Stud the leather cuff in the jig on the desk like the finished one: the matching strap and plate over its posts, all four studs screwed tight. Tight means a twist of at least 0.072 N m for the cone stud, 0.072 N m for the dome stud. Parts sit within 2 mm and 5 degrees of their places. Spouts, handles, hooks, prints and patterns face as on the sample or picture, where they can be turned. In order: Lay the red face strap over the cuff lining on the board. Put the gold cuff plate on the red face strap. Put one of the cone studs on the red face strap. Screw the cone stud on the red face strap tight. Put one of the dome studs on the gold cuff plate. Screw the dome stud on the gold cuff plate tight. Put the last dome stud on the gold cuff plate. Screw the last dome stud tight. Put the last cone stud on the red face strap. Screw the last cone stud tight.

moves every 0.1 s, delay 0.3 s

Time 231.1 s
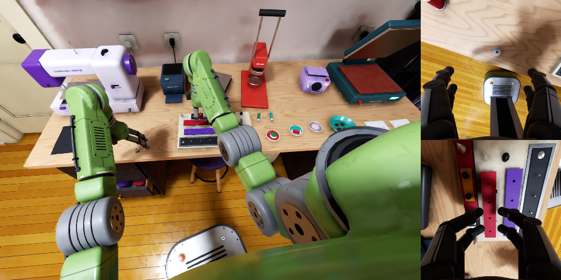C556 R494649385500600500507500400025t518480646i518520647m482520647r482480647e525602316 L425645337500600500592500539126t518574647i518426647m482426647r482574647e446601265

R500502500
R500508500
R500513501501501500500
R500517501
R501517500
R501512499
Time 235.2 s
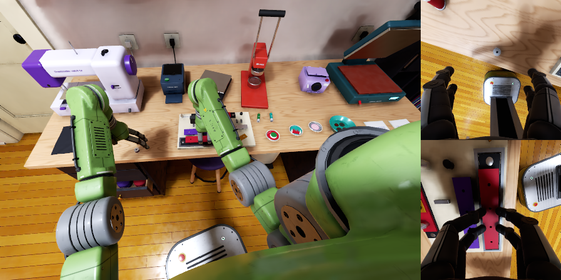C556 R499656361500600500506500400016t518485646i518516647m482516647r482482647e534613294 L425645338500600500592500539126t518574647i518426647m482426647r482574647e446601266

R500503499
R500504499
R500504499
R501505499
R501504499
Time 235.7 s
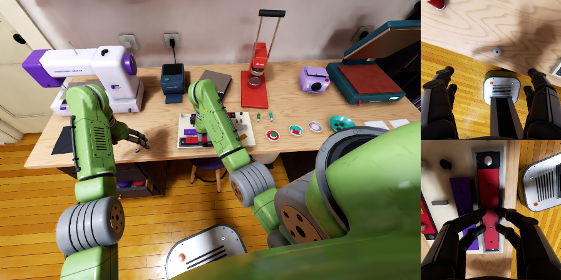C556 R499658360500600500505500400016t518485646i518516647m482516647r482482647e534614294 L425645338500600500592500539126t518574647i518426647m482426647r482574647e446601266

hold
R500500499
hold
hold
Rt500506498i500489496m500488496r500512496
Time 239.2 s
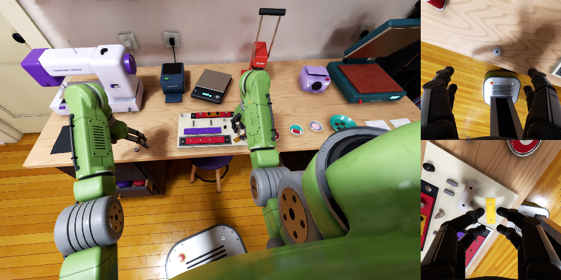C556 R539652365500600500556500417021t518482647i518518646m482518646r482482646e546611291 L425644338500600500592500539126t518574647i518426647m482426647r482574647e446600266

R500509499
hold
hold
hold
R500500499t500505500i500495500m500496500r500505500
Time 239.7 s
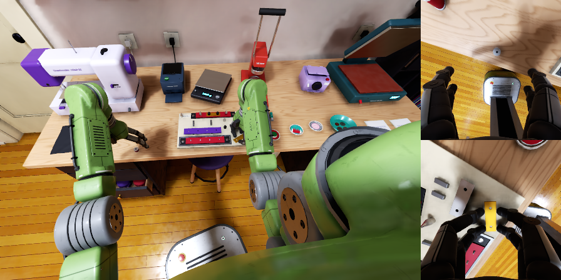C556 R539660365500600500556500417021t518482647i518518646m482518646r482482646e546615290 L425644338500600500592500539126t518574647i518426647m482426647r482574647e446600266

hold
Rt500505500m500496500
Rt500505500i500495500m500496500r500505500
Rt500505500i500495500m500496500r500505500
Rt500505500i500495500m500496500r500505500
Rt500505500i500494500m500501500r500503500
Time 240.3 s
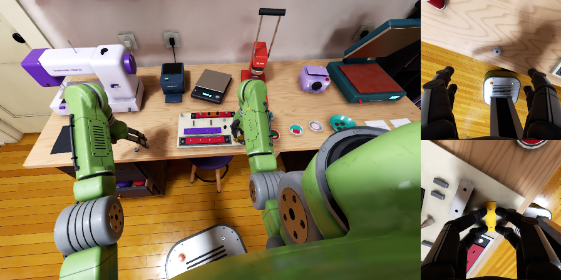C556 R539660365500600500556500417012t518487647i518515647m482515646r482487646e546615290 L425644338500600500592500539126t518574647i518426647m482426647r482574647e446600266

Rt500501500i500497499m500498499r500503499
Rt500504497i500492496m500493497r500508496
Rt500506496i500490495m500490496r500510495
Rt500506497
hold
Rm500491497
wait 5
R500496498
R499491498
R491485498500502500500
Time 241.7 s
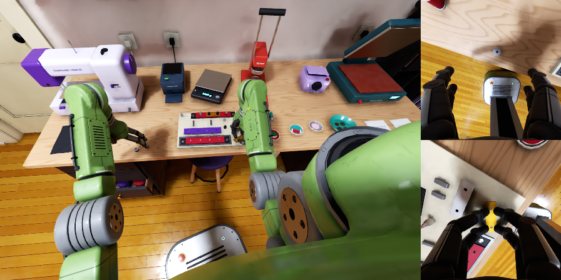C556 R539660365500600500556500417006t518491647i518513647m482513647r482488647e546615290 L425644338500600500592500539126t518574647i518426647m482426647r482574647e446600266

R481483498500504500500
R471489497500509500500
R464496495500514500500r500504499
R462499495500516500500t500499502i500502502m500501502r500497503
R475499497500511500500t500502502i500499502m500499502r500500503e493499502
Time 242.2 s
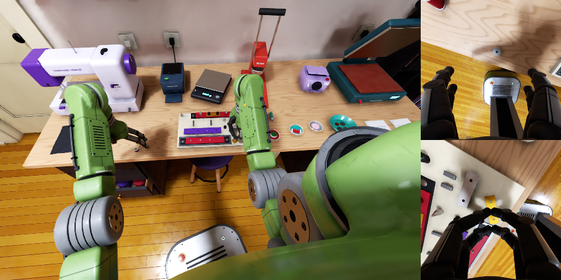C556 R533654364500600500552500414000t518494645i518507645m482508645r482495644e545613291 L425644338500600500592500539126t518574647i518426647m482426647r482574647e446600266

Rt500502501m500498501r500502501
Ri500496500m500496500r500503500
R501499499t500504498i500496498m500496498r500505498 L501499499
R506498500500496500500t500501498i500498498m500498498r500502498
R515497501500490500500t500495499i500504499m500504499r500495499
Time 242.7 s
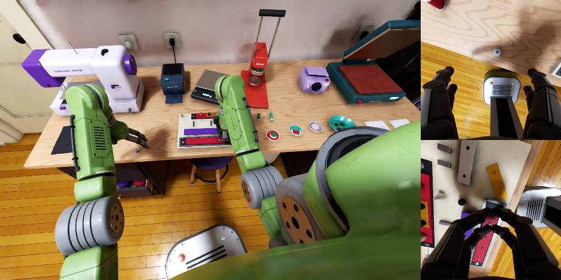C556 R521655363500600500535500406000t518494647i518508647m482508647r482494647e541614291 L425645338500600500592500539126t518574647i518426647m482426647r482574647e446600266

R525497503500485500500t500489500i500509500m500509500r500489500
R534496503500483500500t500489500i500510500m500510500r500489500
R532496503500483500500
R524497502500485500500r500496500
R513498501500490500500
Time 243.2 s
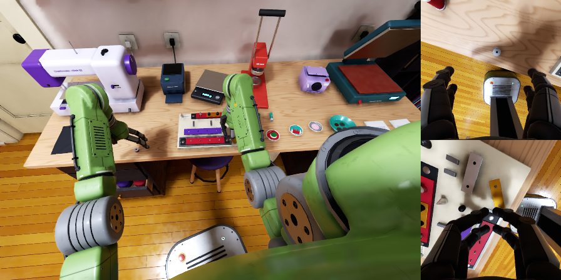C556 R529654364500600500550500414010t518487646i518513646m482512646r482488646e543612291 L425645338500600500592500539126t518574647i518426647m482426647r482574647e446600266

hold
hold
R500499499
hold
R500504499
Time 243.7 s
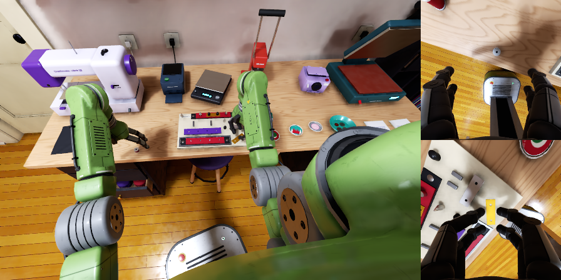C556 R537653365500600499565500424020t518483646i518518646m482518646r482482646e545609291 L425644338500600500592500539126t518574647i518426647m482426647r482574647e446600266

R500509499
R500513499501500500500
R500515499
R500513498
R500508499
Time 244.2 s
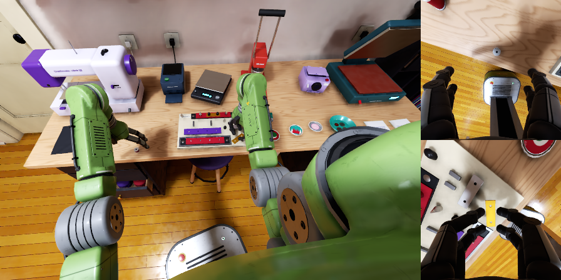C556 R537655365500600500565500424020t518482646i518518646m482518646r482482646e545611291 L425644338500600500592500539126t518574647i518426647m482426647r482574647e446600266

R500505499
hold
hold
hold
Rt500504500i500496500m500496500r500504500
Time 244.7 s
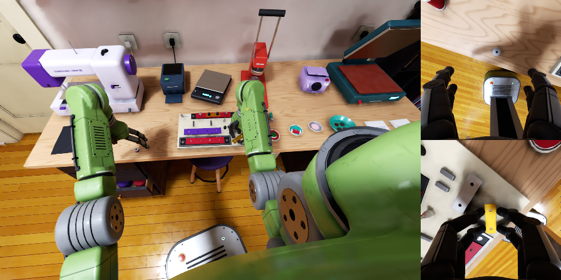C556 R537661365500600500565500424020t518482646i518518646m482518646r482482646e545614290 L425644338500600500592500539126t518574647i518426647m482426647r482574647e446600266

R499499499
Rt500504500r500504500
Rt500504500i500496500m500496500r500504500
Rt500504500i500496500m500496500r500504500
Rt500504500i500496500m500496500r500504500
Rt500504500i500496500m500501500r500502500
Rt500504500i500501500r500500499
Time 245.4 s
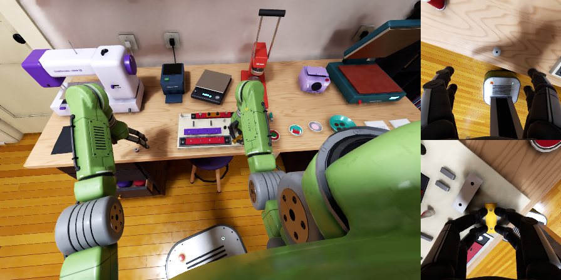C556 R537661365500600500565500424009t518488646i518513646m482513646r482487646e545615290 L425644338500600500592500539126t518574647i518426647m482426647r482574647e446600266

Rt500502499i500495498m500495498r500505498
Rt500505497i500491496m500490497r500509496
hold
hold
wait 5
R500494499
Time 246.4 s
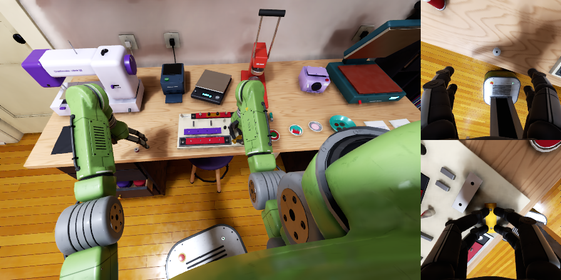C556 R537661365500600500565500424006t518490646i518513647m482513647r482488646e545614290 L425644338500600500592500539126t518574647i518426647m482426647r482574647e446600266

R498488499500501500500
R487485498500505500500
R474485496500510500500
R464491495500517500500
R458496495500522500500
R455499494500524500500
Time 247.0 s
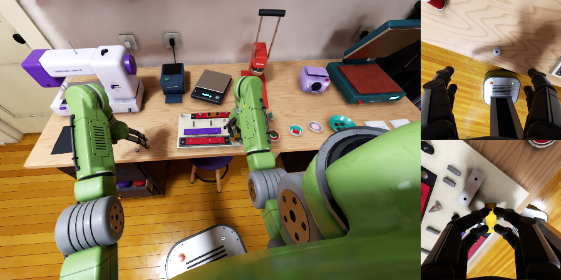C556 R533656365500600500561500421006t518490646i518513647m482513647r482488646e545613290 L425644338500600500592500539126t518574647i518426647m482426647r482574647e446600266

R455499494500524500500
R458499495500523500500e486501506
R462500495500521501500e487497506
R473502496500514501500
R486505497500507501500
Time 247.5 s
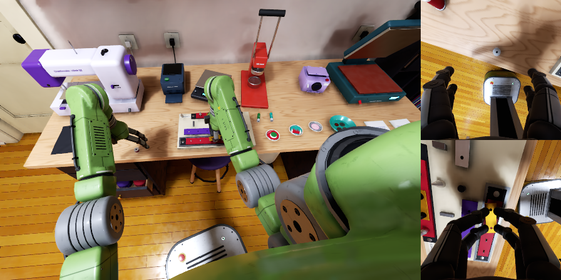C556 R510655362501600500524500403006t518490646i518513647m482513647r482488646e538614293 L425645338500600500592500539126t518574647i518426647m482426647r482574647e446600266

R494503498
hold
hold
hold
R501500500
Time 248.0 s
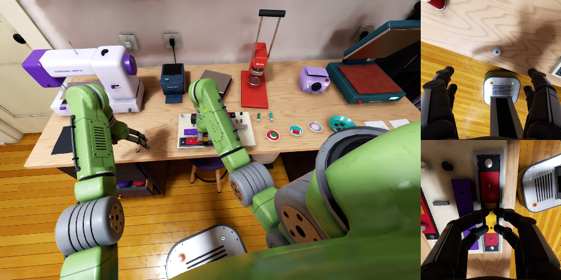C556 R500656360500600500506500400006t518490646i518513647m482513647r482488646e534615294 L425645338500600500592500539126t518574647i518426647m482426647r482574647e446600266

R501501500
R500502500
R500502499
R501503499
R501504499
R500503499
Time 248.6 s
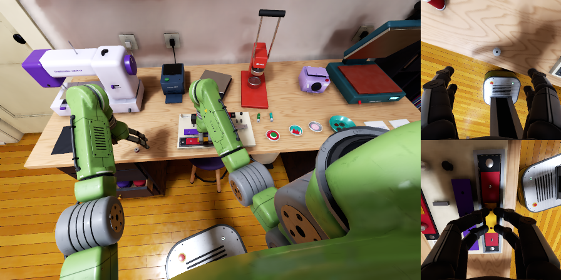C556 R500657361500600500506500400006t518490646i518513647m482513647r482488646e534615294 L425645338500600500592500539126t518574647i518426647m482426647r482574647e446600266

R500502499
hold
R500501499
hold
hold
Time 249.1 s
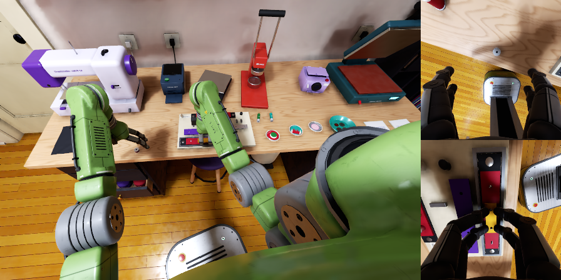C556 R500659361500600500506500400006t518490646i518513647m482513647r482488646e534617294 L425645338500600500592500539126t518574647i518426647m482426647r482574647e446600266

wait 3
R501500499
hold
hold
Rt500505498m500491496r500509497
Rt500501499i500495498m500495498r500505498
Rt500495500i500501499m500501499r500499499
Rt500491500i500506500m500506500r500494500
Ri500508500m500507500r500493500
Rt500494501i500506501
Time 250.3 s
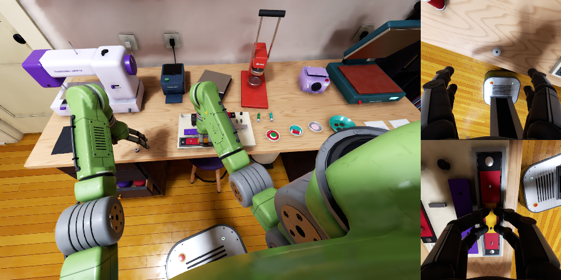C556 R500659361500600500506500400006t518490646i518512647m482513647r482488647e534617294 L425645338500600500592500539126t518574647i518426647m482426647r482574647e446600266

Rt500498500r500497500
hold
hold
hold
R500498499
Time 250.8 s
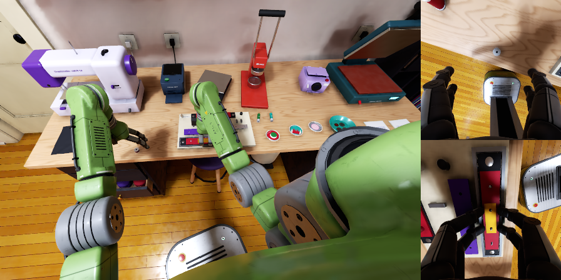C556 R500660361500600500506500400023t518481646i518519647m482519647r482481646e534617294 L425645338500600500592500539126t518574647i518426647m482426647r482574647e446600266

R500493499
R499487500
R494480506
R488478513500500501500
R478485523500499503500
R470496531500499504500
R466500535500499504500
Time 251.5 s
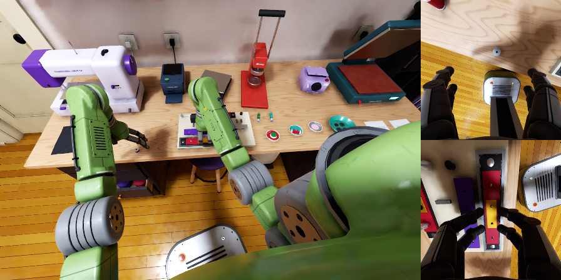C556 R499654362500600500506500400023t518481646i518519647m482519647r482481646e533614296 L425645338500600500592500539126t518574647i518426647m482426647r482574647e446600266

R466501536501500504500
R466500536501500505500
R467500534501499505500
R469500532502499505500
R473501528502500504500
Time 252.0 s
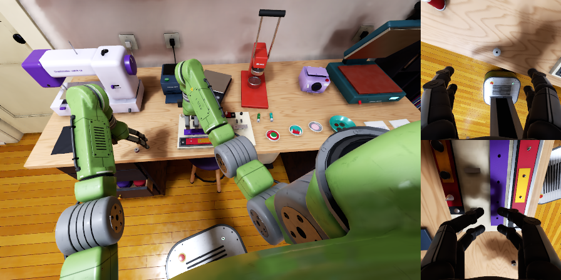C556 R483652378495600498508499400023t518481646i518519647m482519647r482481646e522608313 L425645338500600500592500539126t518574647i518426647m482426647r482574647e446600265

R480500520501500504500
R487499512
R494500506501500502500
hold
R501499499
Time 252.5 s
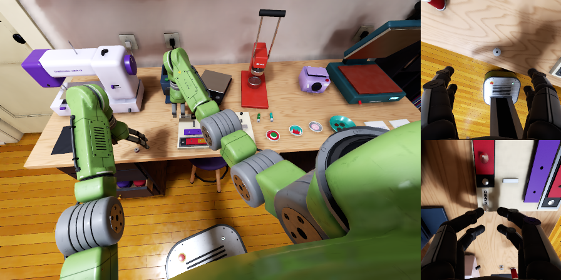C556 R467652394488599498509499400023t518481646i518519647m482519647r482481646e513598328 L425645337500600500592500539126t518574647i518426647m482426647r482574647e446600265

hold
R501500499
R500505499
R500511498
R500514498
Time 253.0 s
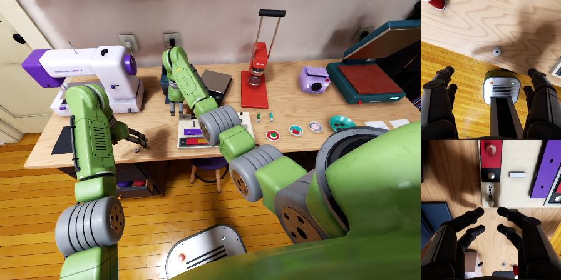C556 R466652396486599499509500400023t518481646i518519647m482519647r482481646e512597329 L425645337500600500592500539126t518574647i518426647m482426647r482574647e446600265

R500514499
R501511499
R501507498
hold
R500500499
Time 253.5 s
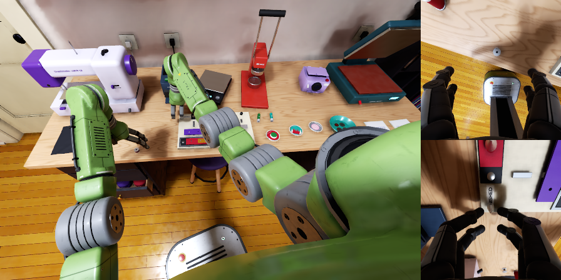C556 R465658396486599499509500400023t518481646i518519647m482519647r482481646e512599329 L425645337500600500592500539126t518574647i518426647m482426647r482574647e446600265

hold
hold
Rt500502500i500497500m500497500r500502500
Rt500504500i500494500m500495500r500504500
Rt500504500m500495500r500504500
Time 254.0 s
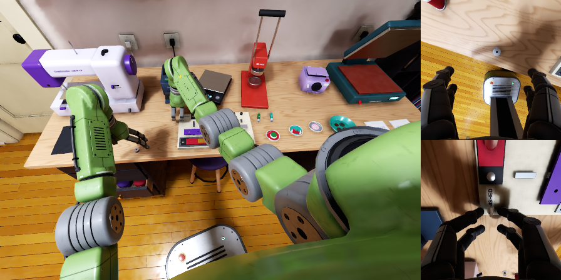C556 R465660395486599499509500400023t518481646i518519647m482519647r482481646e512599329 L425645337500600500592500539126t518574647i518426647m482426647r482574647e446600265

Rt500504500i500494499m500495500r500504500
Rt500504500m500496500r500504500
R501499499t500501500i500497499m500498499r500501500
Rt500503498i500492497m500494497r500506498
Rt500505497i500489495m500491496r500508496
Ri500490496
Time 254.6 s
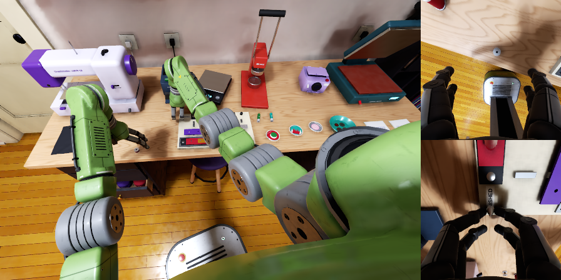C556 R465660395486599499509500400012t518486646i518514647m482513647r482486646e512599329 L425645337500600500592500539126t518574647i518426647m482426647r482574647e446600265

Rt500507498i500491497r500505498
hold
hold
hold
hold
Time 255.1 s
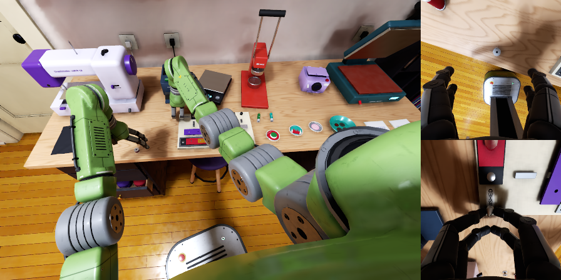C556 R465660395486599499509500400010t518486646i518511646m482506643r482492643e512599329 L425645337500600500592500539126t518574647i518426647m482426647r482574647e446600265

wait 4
R501493498
R502486498500499500500
R505478495500496500500
R511474490500490500500
R523481481500477500500
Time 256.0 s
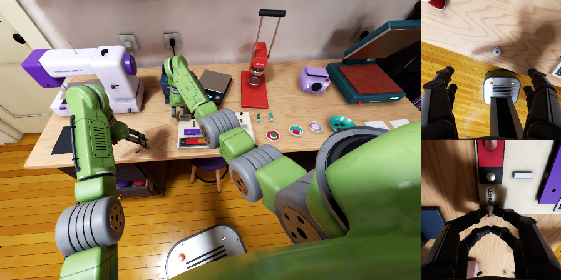C556 R466658395486599499509500400009t518487646i518512646m482506643r482492644e512599329 L425645337500600500592500539126t518574647i518426647m482426647r482574647e446600265

R535492472500464500500
R540499468499457500500
R540500467499455499500
R540500467499455499500
R540500468499455499500
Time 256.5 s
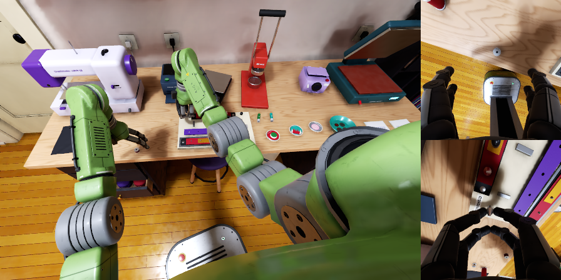C556 R477650386487599494548501412009t518487646i518512646m482506643r482492644e518601323 L425645337500600500592500539126t518574647i518426647m482426647r482574647e446600265

R540500468499454499500
R539500467499455499500
R540500467499456499500
R539501468499460499500e517500469
R534503472499472499500e514512472
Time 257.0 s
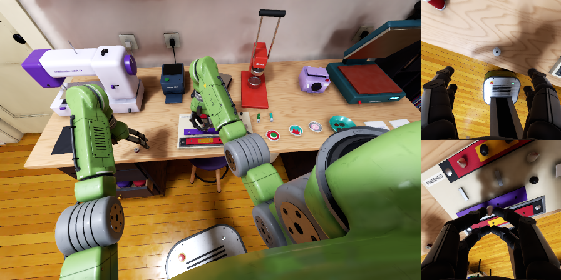C556 R501650368497599487599501485009t518487646i518512646m482506643r482492644e532600305 L425645338500600500592500539126t518574647i518426647m482426647r482574647e446600266

R527506477499485499500e511516478
R516509486499494499500
R507512494499498499500
R501508499
hold
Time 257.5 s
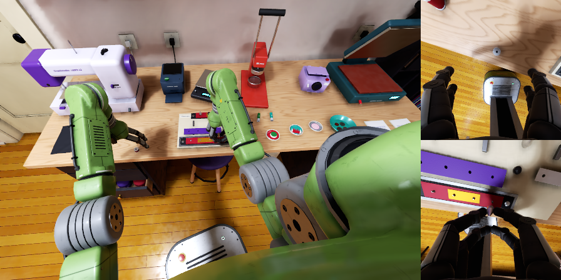C556 R516651356503599488596500528009t518487646i518512646m482506643r482492644e539603293 L425644338500600500592500539126t518574647i518426647m482426647r482574647e446600266

hold
hold
R500502502499500501500
R499505506499500502500
R499506505
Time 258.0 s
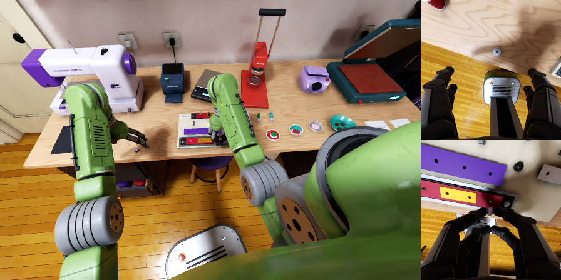C556 R517654355504599487596500529009t518487646i518512646m482506643r482492644e539605291 L425644338500600500592500539126t518574647i518426647m482426647r482574647e446600266

R500506501500500502500
R501505499
R501504498 L500499498
R500503498
hold
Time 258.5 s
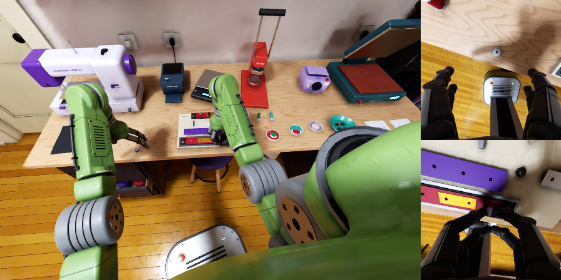C556 R517657357501599486596503529009t518487646i518512646m482506643r482492644e539606293 L425644338500600500592500539126t518574647i518426647m482426647r482574647e446600266

R500500499
hold
R500500499500502500500
R499500499500511499500
R497500499500524499500
R494500499500540498500i500492497
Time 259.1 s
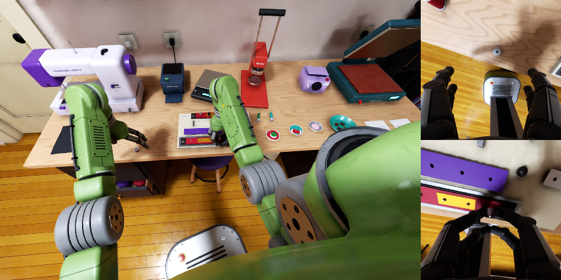C556 R517658357501599486596503529009t518487646i518512646m482506643r482492644e539608293 L425644338500600500592500539126t518574647i518426647m482426647r482574647e446600266

R493500500500552498500e501507500
R493500502500558499500e502504498
R494500504500559500500
R495500505500559500500
R496500506500559500500
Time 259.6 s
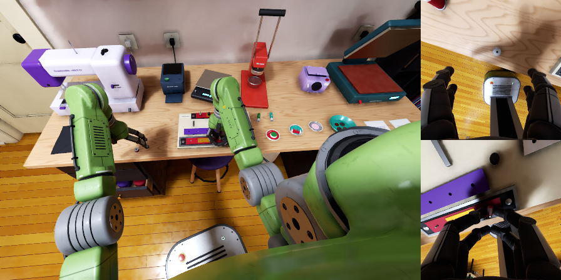C556 R514658357494599488593500463009t518487646i518512646m482506643r482492644e540611293 L425644338500600500592500539126t518574647i518426647m482426647r482574647e446600266

R498500506499559500500
R499500507499559500500
R501500507500559500500
R503500506500560500500
R505500505500560500500e499510497
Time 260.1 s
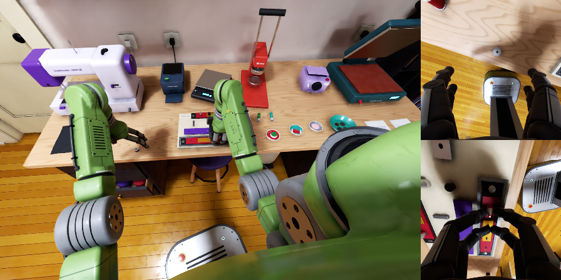C556 R511657361486599499508500400009t518487646i518512646m482506643r482492644e540620292 L425644338500600500592500539126t518574647i518426647m482426647r482574647e446600266

R506500505500559500500
R507500503500559500500
R508500502500559500500e497503500
R508500500500559500500e497498501
R508500498500559500500
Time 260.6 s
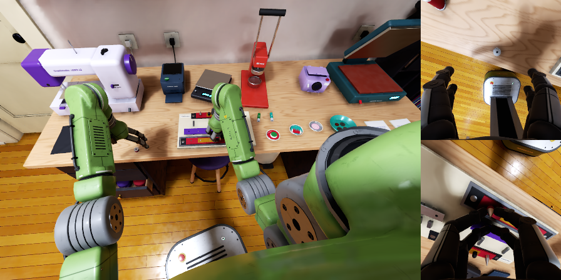C556 R513658365493599512414500449009t518487646i518512646m482506643r482492644e540627291 L425644338500600500592500539126t518574647i518426647m482426647r482574647e446600266

R508500497500559500500
R507500495500559500500
R505500494500559500500
R504500493500558500500
R503500492500558500500
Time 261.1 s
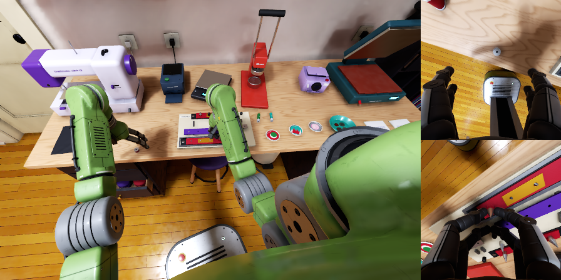C556 R518658365509599511423500564009t518487646i518513646m482506643r482492644e538629293 L425645338500600500592500539126t518574647i518426647m482426647r482574647e446600266

R502500491501558500500
R500500492501554500500
R499500493500546500500
R499500495500528500500
R500500498
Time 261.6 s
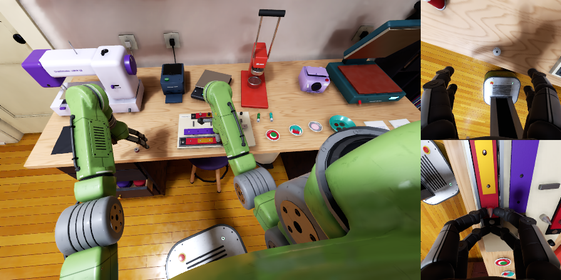C556 R520658361514599499510500599009t518487646i518513646m482506643r482492644e537621293 L425645338500600500592500539126t518574647i518426647m482426647r482574647e446600266

hold
hold
R500498500500494500500t500503499i500496499m500499500r500501500
R501496501500486500500t500499500i500499500m500499500r500501500
R501495503500469500500i500501500m500501500r500499500
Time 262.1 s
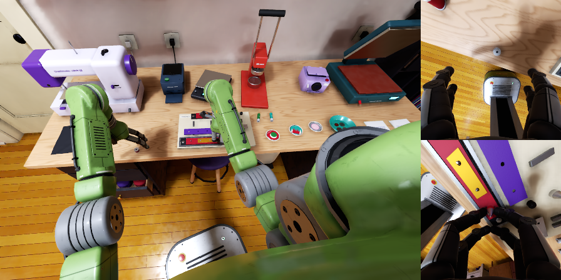C556 R519658360513599494543500590009t518487646i518512646m482506643r482492644e538617294 L425645338500600500592500539126t518574647i518426647m482426647r482574647e446600266

R501495505500452500500t500498500i500502500m500502500r500498500
R500497506500445500500t500498500i500503500m500503500r500497500
R498498506500444500500t500498500i500503500m500505500r500497500
R497499506500444500500t500498500m500506501r500495501
R496500505500444500500i500502500m500507502r500495502
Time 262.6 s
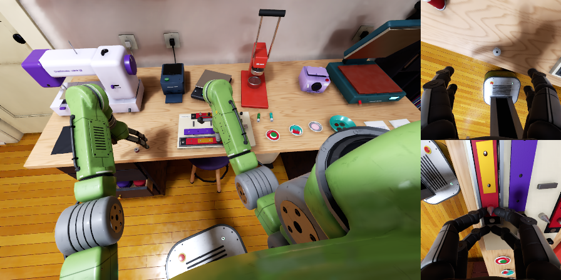C556 R520657362514599501489500599013t518485646i518514647m482507644r482491644e538617292 L425645338500600500592500539126t518574647i518426647m482426647r482574647e446600266

R495499504500444500500r500495502
R494499503500444500500m500504502
R493500501500444500500r500498501
R492499500500444501500
R493500498500444500500m500501500
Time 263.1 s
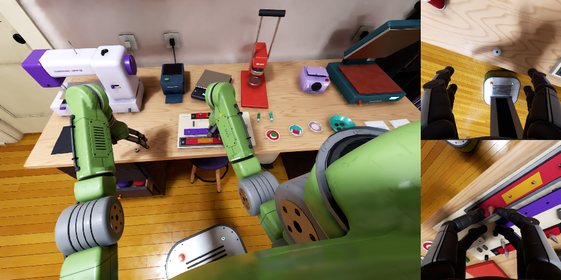C556 R517657365506599513408501539018t518483646i518517647m482515646r482485646e539617289 L425645338500600500592500539126t518574647i518426647m482426647r482574647e446600266

R494499497501444500500r500499500
R494499494500444500500
R495499493500444500500e501495504
R497499493500444500500e500497506
R498499493500444500500e499498507
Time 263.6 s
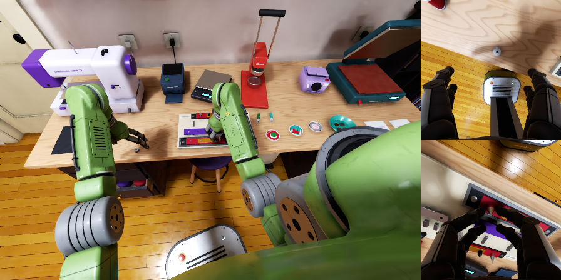C556 R513657365492599511421500438019t518483646i518517647m482517646r482483647e541615287 L425645338500600500592500539126t518574647i518426647m482426647r482574647e446600266

R499500492500443500500e499497509
R500500492500443500500
R502499492500444500500e498492507
R504499492500444500500e498493507 Le500501501
R505499494500443500500e497493507 Le500502501
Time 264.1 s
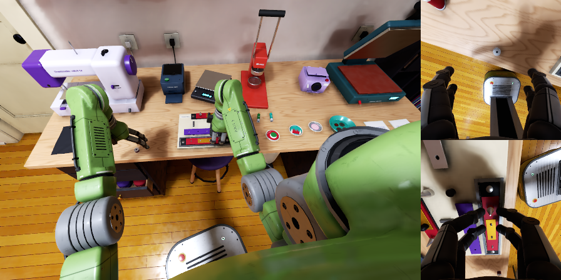C556 R511657361487599498516500401019t518483646i518517647m482517646r482483646e541613290 L425645338500600500592500539126t518574647i518426647m482426647r482574647e446600266

R506500495500443500500
R507501496500444500500e497495505
R507501497500446500500e497501503
R506502498500455500500
R504503499500467500500
